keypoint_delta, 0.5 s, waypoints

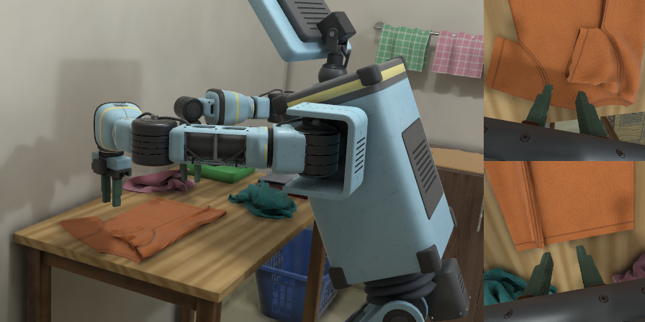R -108 565 1870, 10 99 -5, -90 11 42, 34. L -293 560 1598, 4 100 -2, 71 -4 -70, 34. Base. Camera 1461, 2 26 97, 100 -8 0

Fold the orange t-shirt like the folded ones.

R502487498477508512476495512 L504489500491503505490498504 B499500500
